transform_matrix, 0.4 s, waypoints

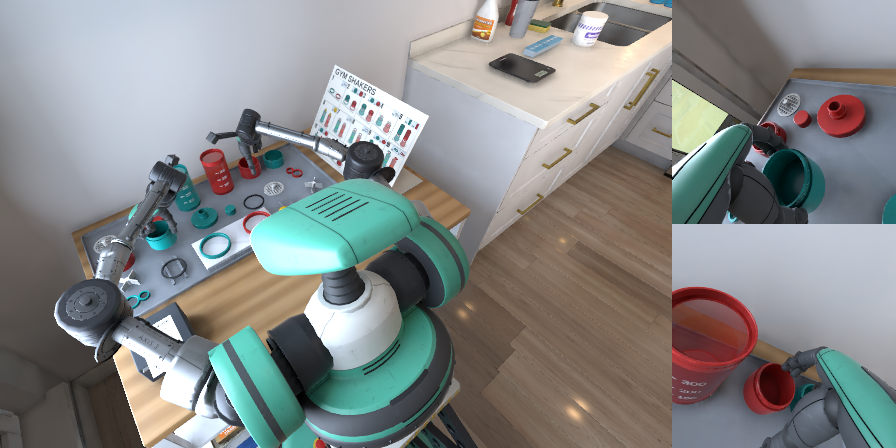R 774 -117 78, -1 0 -100, 97 -26 -1, 94, tips 15 -8 124, 24 101 125, 6 101 126, -10 40 66, -22 39 59. L 665 223 74, -1 -1 -100, -50 -87 1, 65, tips 15 -8 125, 24 -88 125, 6 -88 125, -10 -40 58, -21 -39 53. Base. Camera -116 193 786, 53 -39 -75, -61 -79 -2
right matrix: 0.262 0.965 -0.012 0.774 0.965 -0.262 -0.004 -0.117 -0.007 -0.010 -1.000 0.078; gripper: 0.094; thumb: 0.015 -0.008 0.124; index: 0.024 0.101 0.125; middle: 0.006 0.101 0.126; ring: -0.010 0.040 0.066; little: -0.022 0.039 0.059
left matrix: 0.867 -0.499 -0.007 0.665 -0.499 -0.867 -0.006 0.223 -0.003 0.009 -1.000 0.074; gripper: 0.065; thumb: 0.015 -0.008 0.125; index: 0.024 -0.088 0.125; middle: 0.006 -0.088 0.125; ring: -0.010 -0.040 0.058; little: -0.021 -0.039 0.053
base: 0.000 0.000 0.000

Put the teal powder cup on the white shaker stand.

right matrix: 0.245 0.970 -0.012 0.776 0.970 -0.245 -0.004 -0.118 -0.007 -0.011 -1.000 0.080; little: -0.021 0.039 0.059
left matrix: 0.865 -0.503 -0.002 0.664 -0.503 -0.865 -0.007 0.221 0.001 0.007 -1.000 0.079; gripper: 0.050; thumb: 0.017 -0.041 0.118; index: 0.023 -0.072 0.124; middle: 0.006 -0.069 0.121; ring: -0.010 -0.042 0.056; little: -0.021 -0.041 0.051
